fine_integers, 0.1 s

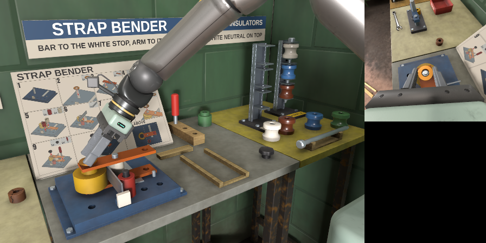R 522 508 117, 11 65 -75, 99 -17 0, 39. Camera -101 646 404, 80 -50 -33, -54 -84 -2
52179,50848,11689,-19763,-16589,-7381,3883

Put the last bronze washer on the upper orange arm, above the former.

52179,50849,11189,-19761,-16597,-7388,3394
